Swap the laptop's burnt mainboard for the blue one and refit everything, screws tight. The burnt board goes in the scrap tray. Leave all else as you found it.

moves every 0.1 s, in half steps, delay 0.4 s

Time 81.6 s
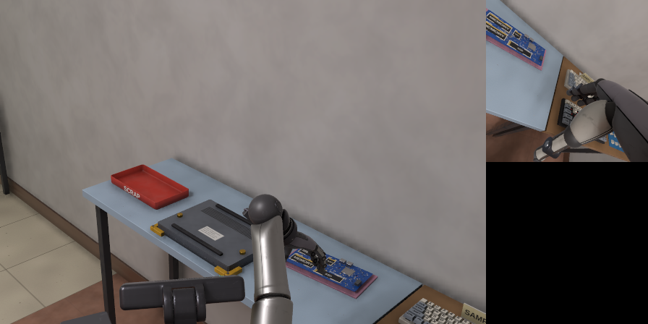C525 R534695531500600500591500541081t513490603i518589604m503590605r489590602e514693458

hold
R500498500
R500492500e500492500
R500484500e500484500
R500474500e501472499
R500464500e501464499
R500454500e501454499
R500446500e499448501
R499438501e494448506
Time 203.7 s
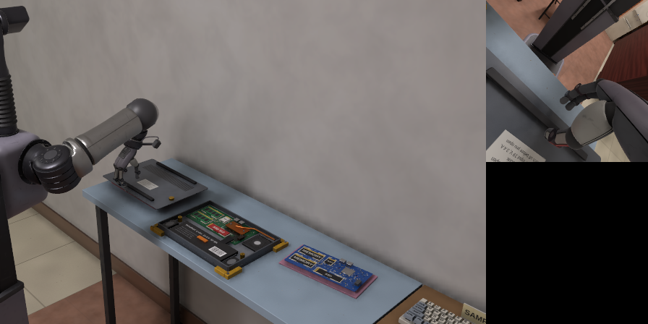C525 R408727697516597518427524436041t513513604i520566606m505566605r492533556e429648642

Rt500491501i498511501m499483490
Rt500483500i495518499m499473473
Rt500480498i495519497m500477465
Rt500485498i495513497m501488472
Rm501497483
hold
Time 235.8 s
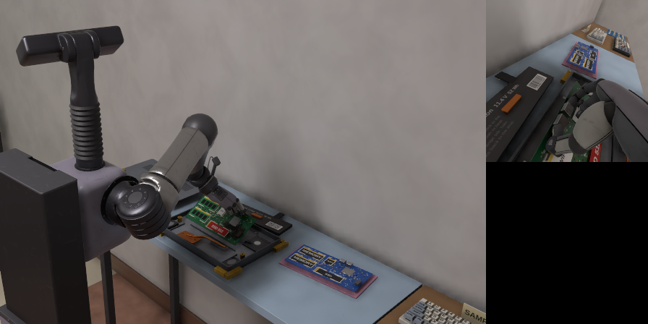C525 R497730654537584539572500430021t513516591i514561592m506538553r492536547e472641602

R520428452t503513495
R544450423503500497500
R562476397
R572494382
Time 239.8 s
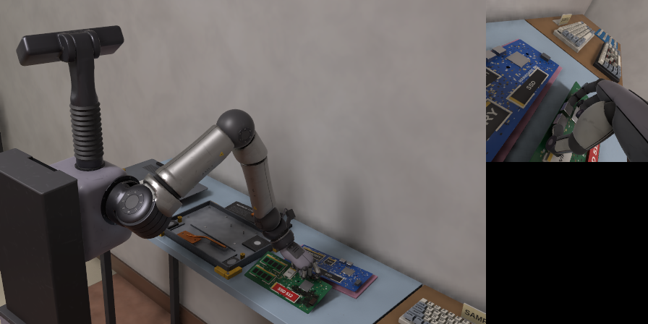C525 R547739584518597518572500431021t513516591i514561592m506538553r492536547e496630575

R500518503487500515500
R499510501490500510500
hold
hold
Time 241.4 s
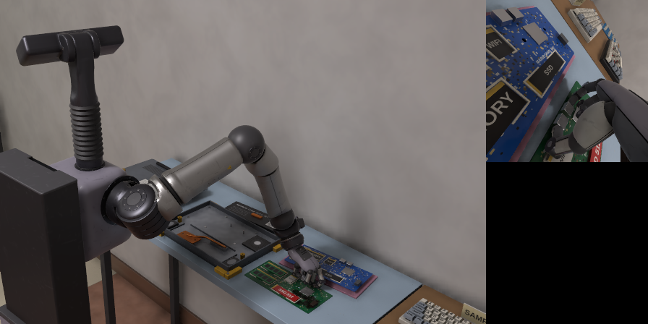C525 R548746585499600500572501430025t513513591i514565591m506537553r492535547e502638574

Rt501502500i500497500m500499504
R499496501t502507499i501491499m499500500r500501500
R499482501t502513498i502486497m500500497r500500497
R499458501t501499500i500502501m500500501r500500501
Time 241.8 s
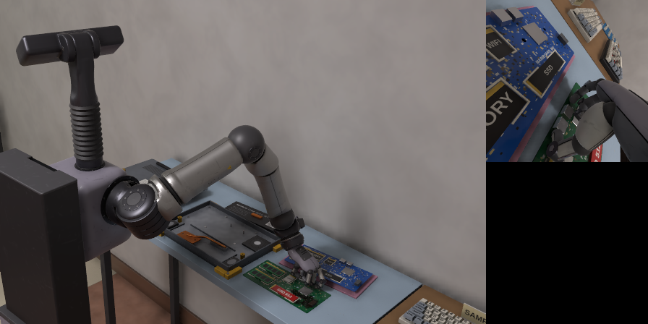C525 R548746585499600500572501430030t511510591i513569591m506537560r492534553e502638573

R511440509501498499500t501495500i499506501
R532436524504496496500t501494500i499507501
R562448543507492493500t500497500i499503500
R587466560510490490500i500501500e513524502
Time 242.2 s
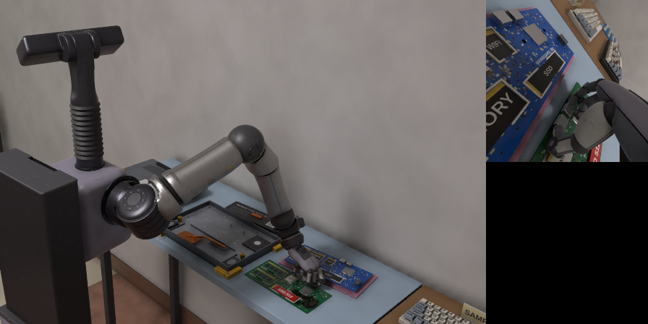C525 R548744585499600500572501430022t513515590i514563591m505537559r492534553e502637573

R601480569510490490500t499501500i500499500e520546511
R604486574511490489500t500501500
R594486567510490490500
R579488554510490490500
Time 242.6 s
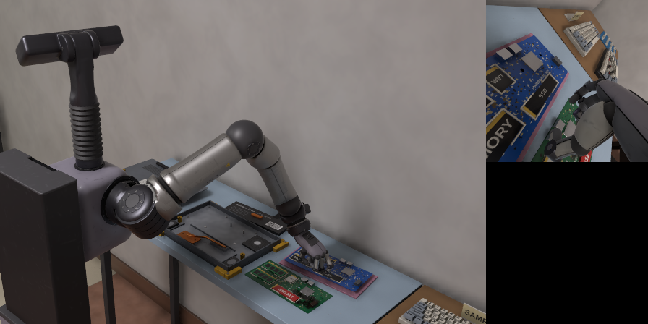C525 R556735591502600504574501433030t513510591i513569592m505536562r492534556e502635570

R555492536
hold
R511496509
hold
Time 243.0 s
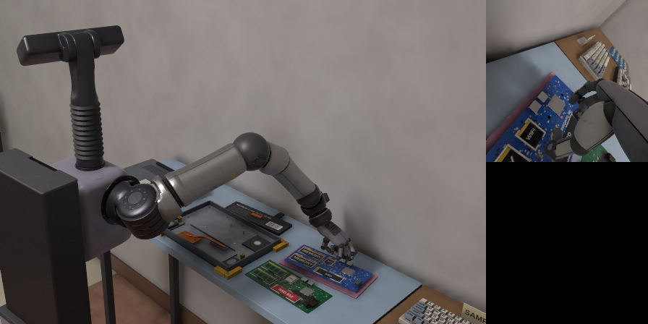C525 R573733602507599509578501437029t513511591i513568592m505536562r492534556e505644572

hold
R497498500
hold
hold
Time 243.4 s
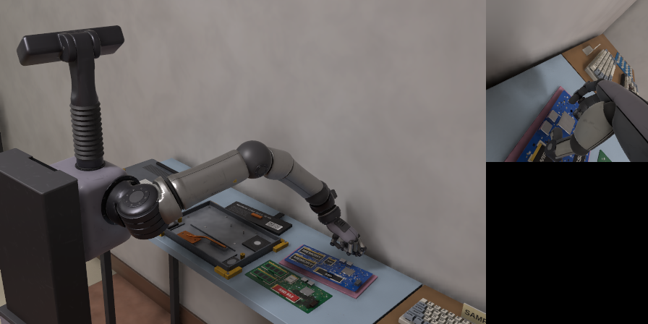C525 R577733605508599511579500439029t513511591i513568592m505536562r492534556e506647573

hold
R496498501
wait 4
R497516500
R499534499
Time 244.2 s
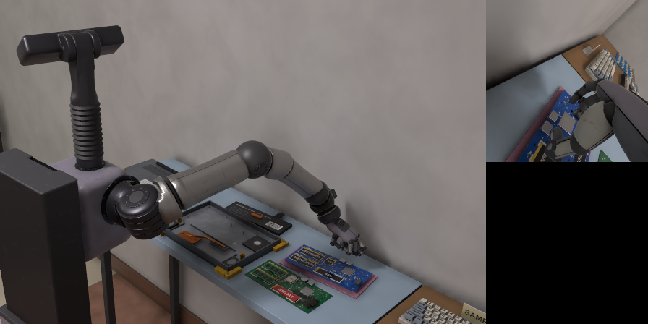C525 R576733605509599511579500439029t513511591i513568592m505536562r492534556e506647573

R499544499
R500542500
R499536501
R497528500501500499500
R497518500
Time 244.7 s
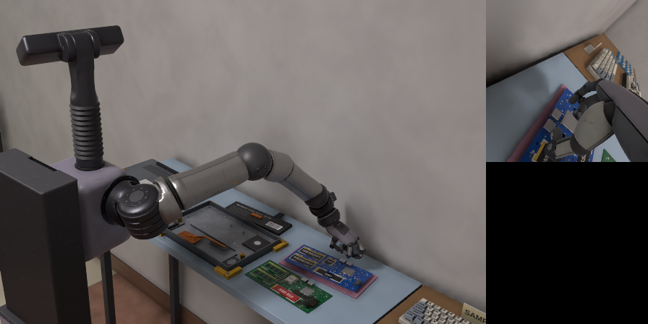C525 R577737605508599511579500439029t513511591i513568592m505536562r492534556e507650574

hold
hold
hold
Rt501505500i501495500
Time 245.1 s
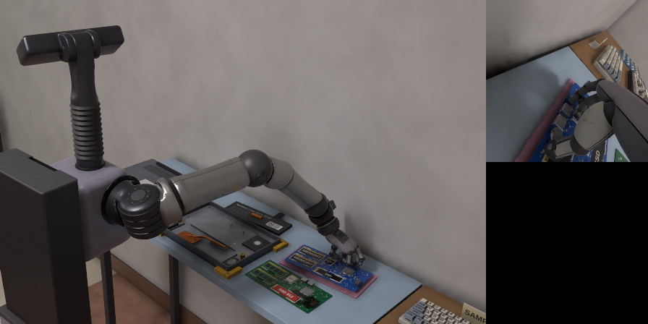C525 R577743605509599511579500439029t513511591i513568592m505536562r492534556e507655575

hold
Rt500505500i500495500
Ri500499500
Rt499499500i500498500
Rt500504499i501493498m500500498r500500498
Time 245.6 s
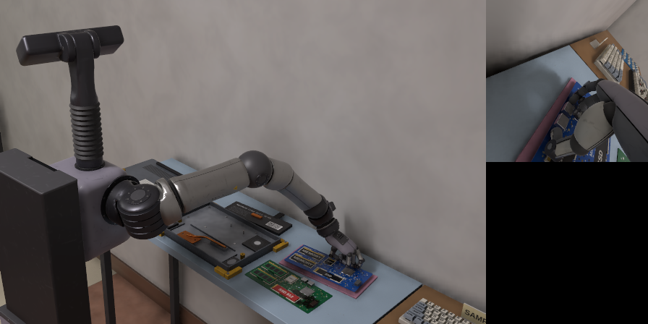C525 R577743605509599512579500439025t514513591i513565592m505536562r492534556e507655575

Rt501509498i502488496m500500497
Rt501512497i502488495r500500497
R497496500501500499500t501512497i502487495m500500497
R496492499504500496500t501513497m500500497r500500498
R496488499507500493500r500500498
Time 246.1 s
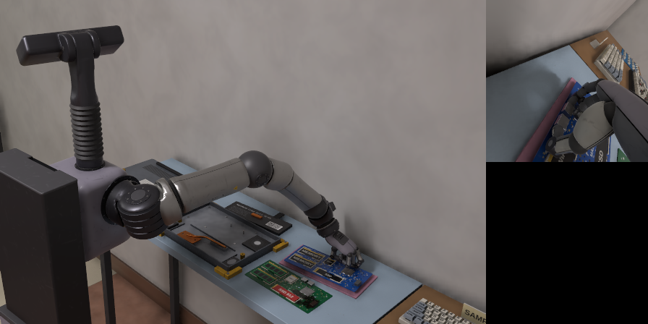C525 R577743605509599512579500439021t514516590i514562591m505537560r492534554e507655575

R496484499509500492500m500500497r500500498
R496484499510500493500
R497482497510500493500t501513496m500500498r500500498
R496484496510500493500m500500498r500500498
R496482496509500492500e490476504
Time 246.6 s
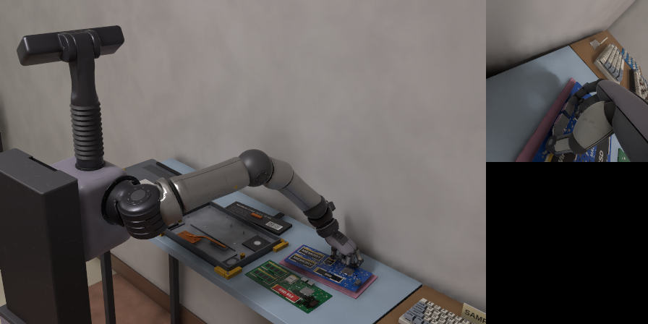C525 R577742605511598514579500439021t514516591i514562591m505537557r492534551e507652574

R494482497509500492500e487476510
R494480497510500490500m500501499r500501499e487474507
R494478494514500489500e483468508
R493472493518500485500e479464513
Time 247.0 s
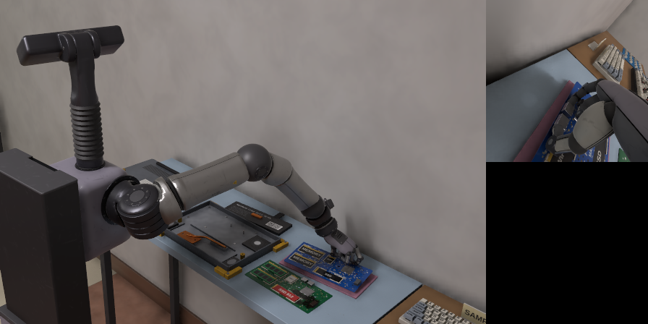C525 R577740605515597520579501439021t514516591i514562591m505537554r492534549e506648574

R490468490521500482500e469458520
R487464487526500480500r499501499e467460521
R485466484526500480500e472462514
R485468482526502480500
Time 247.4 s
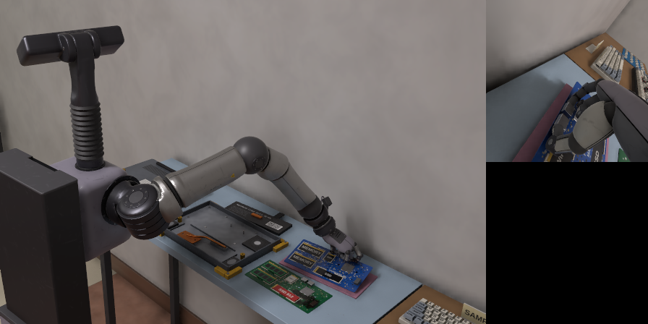C525 R576737604520594526579500439021t514516591i514562591m505538553r492535548e503644576

R483470480526502480500
R483470480528500480500
R483456486528498480500
R485432490526498483500
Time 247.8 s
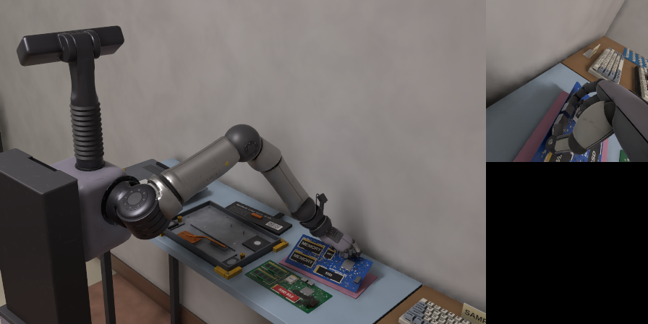C525 R575732603531587539579499439021t514516591i514562591m505538553r491536547e499637578

R469422505517500486500
R443432528510502493500
R413454549503504497500
R393474566
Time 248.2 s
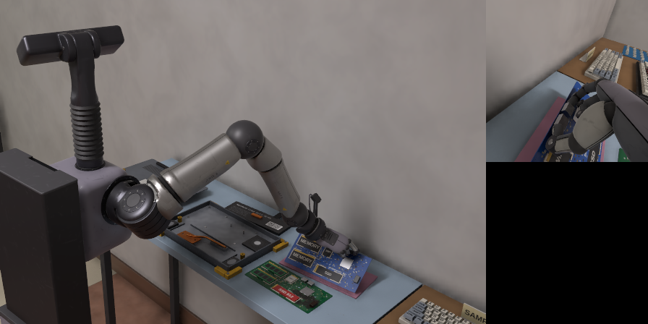C525 R573726600540576551579500439021t514516591i514562591m505538553r491536547e502632567

R382488571500506500500
R376494574500506500500
R374496574500506500500
R372494575499504501500
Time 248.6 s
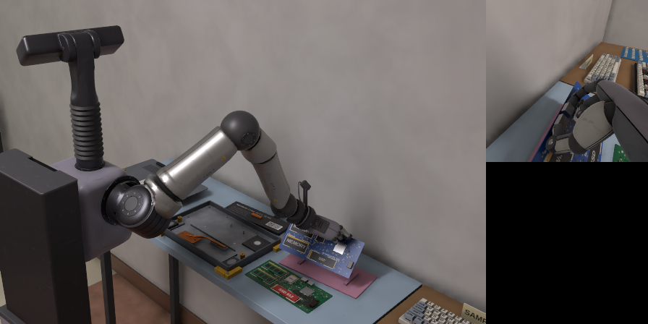C525 R564716605544571555578500438021t514516591i514562591m505538553r491536547e495623568

R372494575499504501500
R372494575499504501500
R374496574500506500500
R375496576500506500500
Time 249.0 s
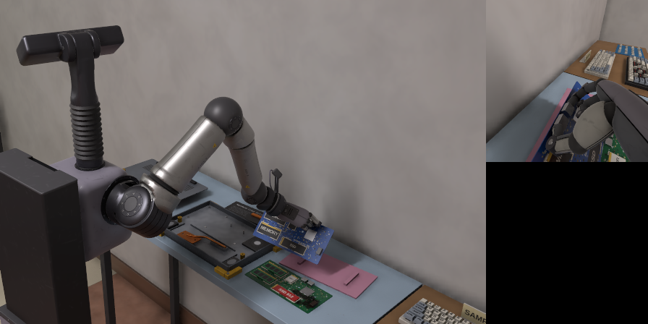C525 R544715617546571554576500435021t514516591i514562591m505538553r491536547e485621578

R375496576500506500500
R374496577
R375496576501504501500e464526541
R378498573501504501500e483536537
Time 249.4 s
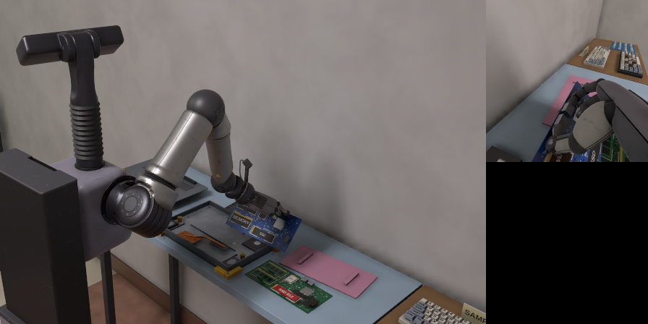C525 R523714630547571552574500433021t514516591i514562591m505538553r491536547e474621587

R401508559e498546535
R436526538e508550531
R467532518500502500500e513542524
hold
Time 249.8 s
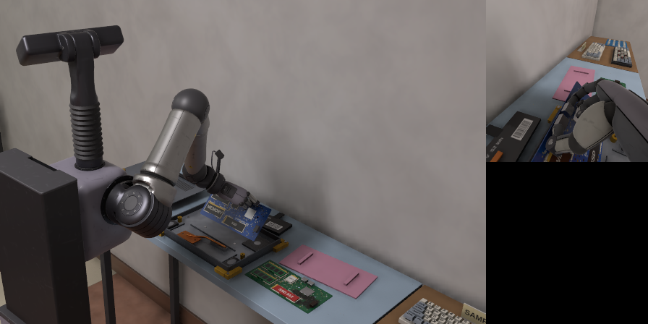C525 R503713642549571551572500431021t514516591i514562591m505538553r491536547e467625594

R496510501
hold
hold
hold
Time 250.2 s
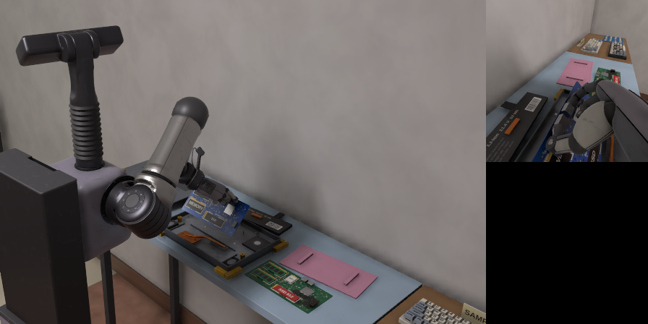C525 R492717649550571550571500430021t514516591i514562591m505538553r491536547e468632599

hold
R500498497
R501498496
hold
R501498499
hold
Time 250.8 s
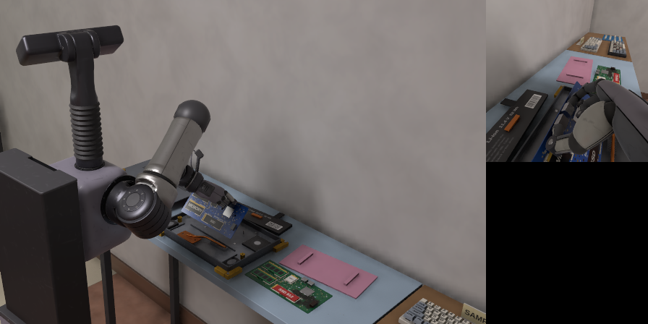C525 R492718649550571550571500430021t514516591i514562591m505538553r491536547e469633599

hold
R503518503
R507536507500498503500e518532510
R511546511496498507500e532546510
R514542514490500513500e538542505
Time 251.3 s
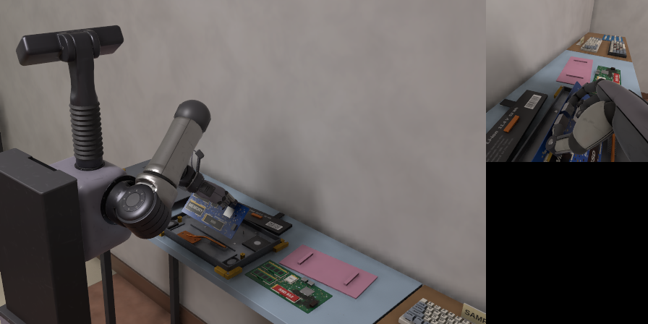C525 R492718649550571550571500430021t514516591i514562591m505538553r491536547e469633599

R515532516486500517500e533534502
R515526516480500520500
R514522514477500522500
R515520516477500522500
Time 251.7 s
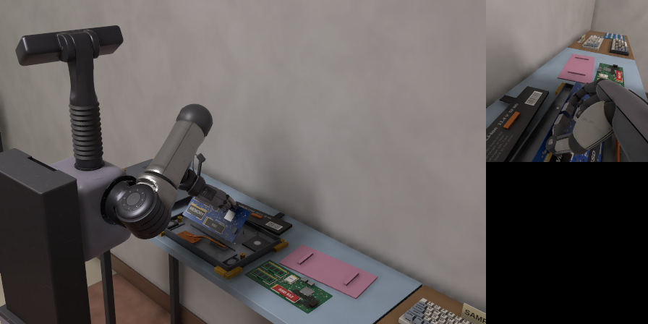C525 R494724650548572550571500430021t514516591i514562591m505538553r491536547e473638600

R515518516479500524500
R514520514479498524500t502513495i502487496
R514520514477498522500
R513520513477500522500
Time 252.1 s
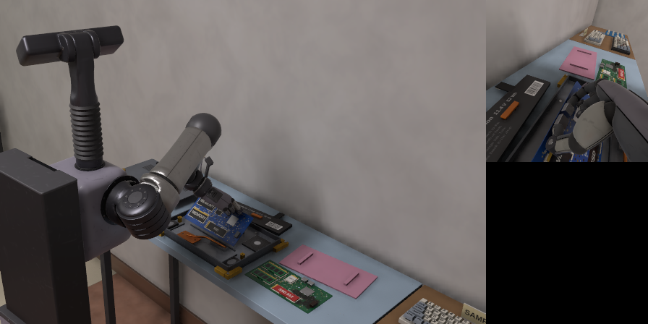C525 R496729653540582540571500430021t514516591i514562591m505538553r491536547e477643601

R510520513480500520500
R507516510484500518500
hold
hold
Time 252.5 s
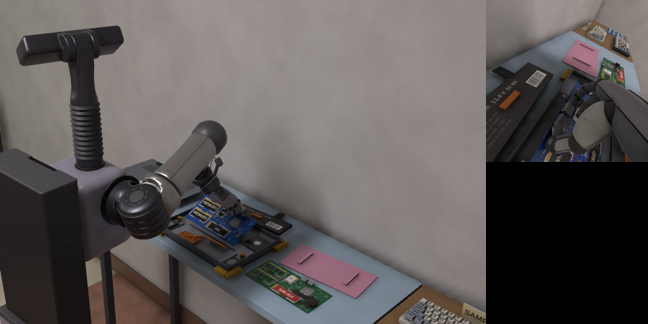C525 R499733655528591529571501430021t514516591i514562591m505538553r491536547e480649601

hold
R499498499
hold
hold
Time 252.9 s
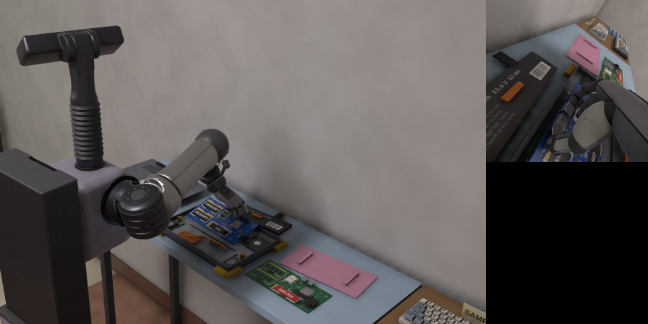C525 R500736656519596521571501430021t515516591i514562591m505538553r491536547e481653602

R500502503491498506500
R501506504484496510500
R501510504482494513500
R500510503486496511500
R499510501487498510500
R500510500490500510500
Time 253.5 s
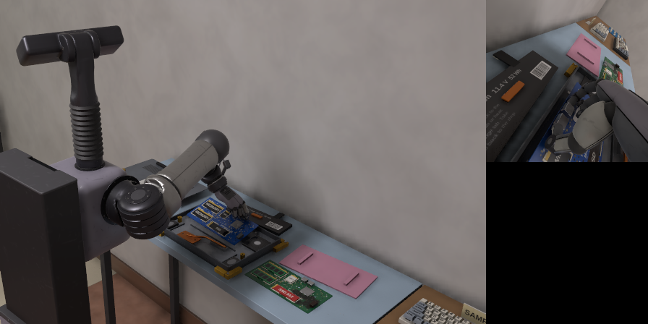C525 R500736656518597519572501430021t515516591i514562591m505538553r491536547e480655602

R501512501489500511500
R501514501487500513500
R501516501486500514500
R501516501486500514500
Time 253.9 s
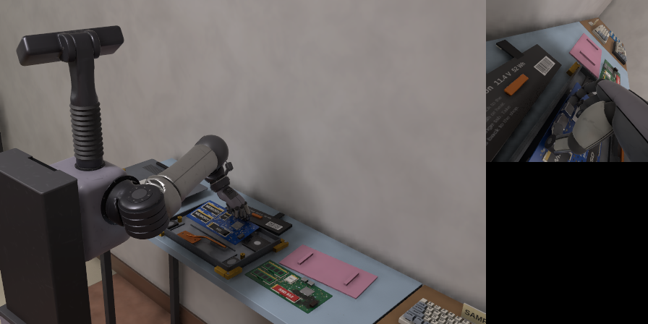C525 R500739657511599510573499432021t515516591i514562592m505538553r491536547e480659603

R500510500490500510500
hold
hold
hold
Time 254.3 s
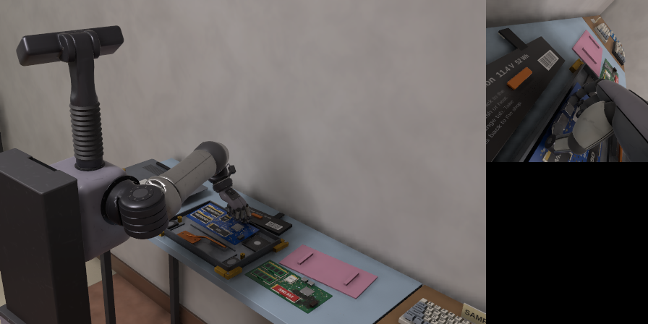C525 R500741657504600503573499432021t515516591i514562592m505538553r491536547e478665605

R499498499t500510497i502490497
Rt500503499i501496499
Rt500499500i500501500
Rt499498500i499502500
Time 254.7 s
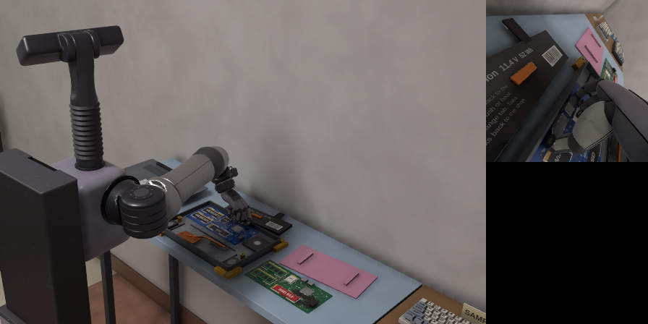C525 R500743657500600500573499432021t515516591i514562592m505538553r491536547e478667605

Rt499496500i499503500
Rt499496500i499504500
Rt497496500m500499504r500499504
Rt499498500m500499506
Rt499499500m500499506r500499505
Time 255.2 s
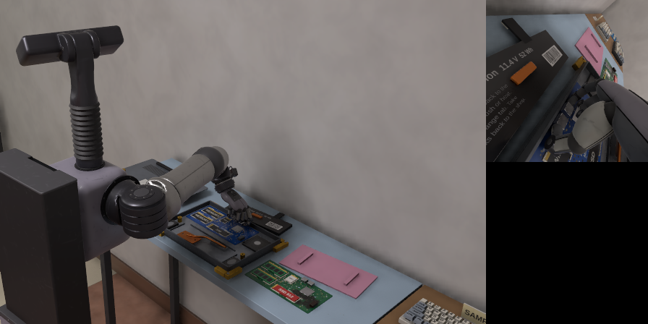C525 R500743657500600500573499432024t515514591i513564592m505538553r491536547e478667605

Rm500500505r501499505
Rm500500504
R497496500t500501500
R497490500r500500501
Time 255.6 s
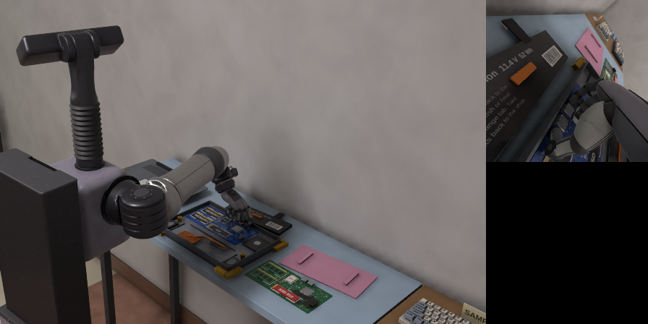C525 R500742657500600500573499432029t513510591i513567592m505536557r491535550e478667605

R497470500
R500450497500498500500
R506442486500490500500
R513448470501478499500
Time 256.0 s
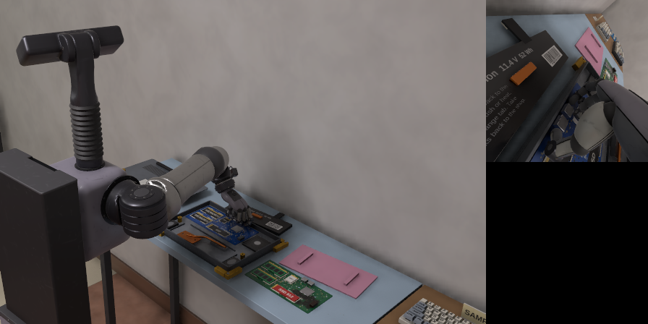C525 R500742657500600500573499432029t513511591i513567592m505536562r492534555e478666605

R520468455503466500500
R523486444503458500500
R526498438503454500500
R524502437503454500500
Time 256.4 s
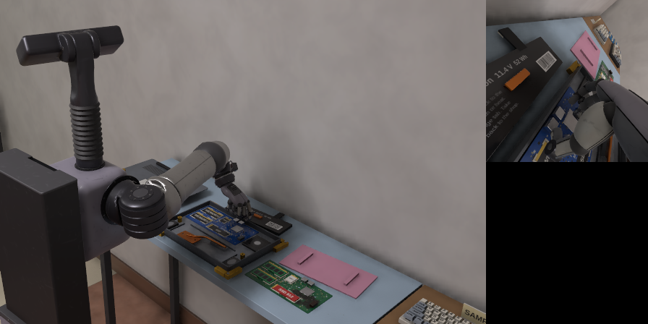C525 R501735656500600500575499434028t513511591i513567592m505536562r492534555e481658602

R524502437504452501500
R524502437501452501500
R526502435501452501500
R526502435503452500500
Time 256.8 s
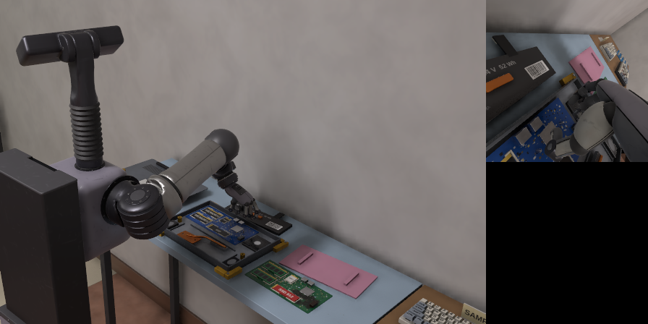C525 R505733647501600502588500453028t513511591i513567592m505536562r492534555e490647593

R527502437503452500500
R524502437504452501500
R524502437503452500500
R524504437503452500500
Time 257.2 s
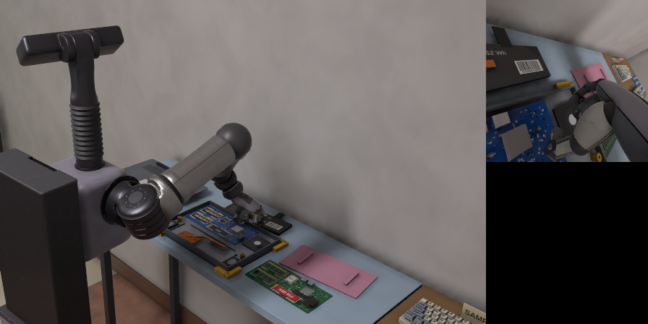C525 R510733637500600503598501479028t513511591i513567592m505536562r492534555e497640582

R526504438503452500500
R526504438503452500500
R526502438503452500500
R527502437503452500500
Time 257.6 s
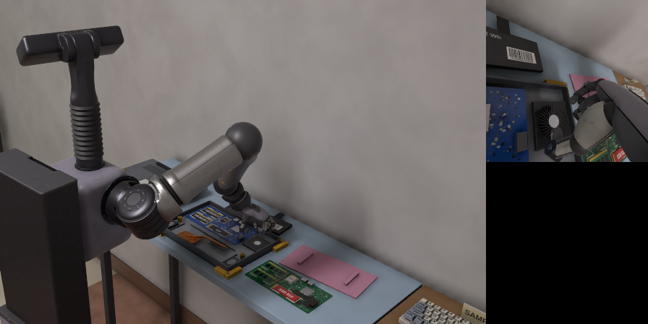C525 R514734626498600505600501507028t513511591i513567592m505536562r492534555e502635569

R526502438503452500500
R526504438503452500500
R524504439503454500500
R523504444503456500500
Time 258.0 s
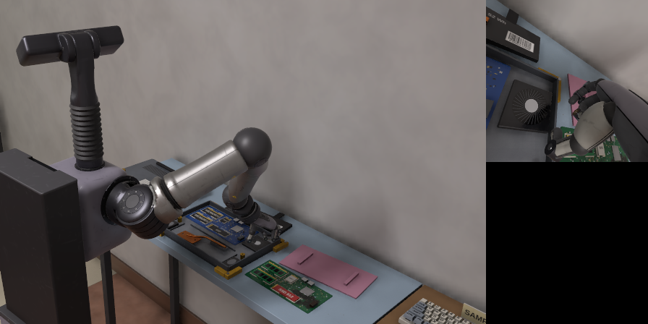C525 R519735616497600506594501534028t513511591i513567592m505536562r492534555e507634554

R519502451503462500500
R516502462501470501500
R509500477500482500500
hold
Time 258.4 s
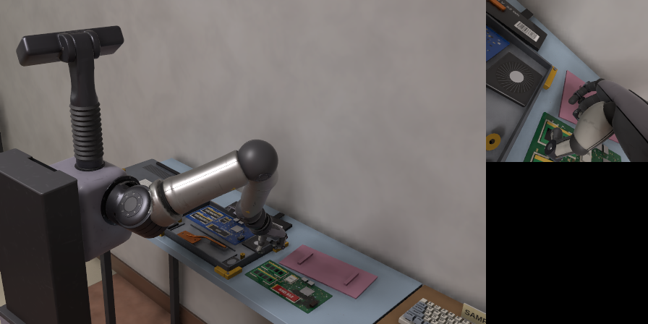C525 R524735606495600507581500558028t513511591i513567592m505536562r492534555e508635538

hold
R500498500500500500500
hold
hold
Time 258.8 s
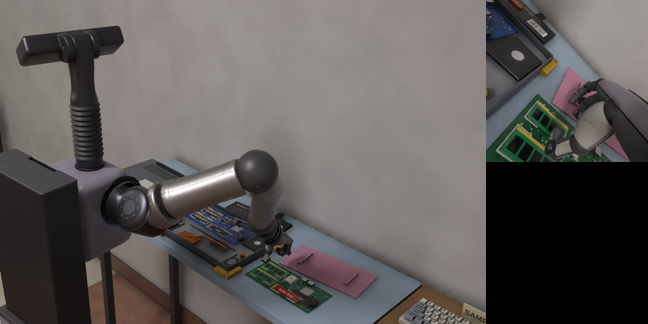C525 R526736600493600507571500571028t513511591i513567592m505536562r492534555e508635531

R497500500
R497508500t500503500i500499500
R497524500t500505500i500496499m500500499
R499538501t501503500m500500501
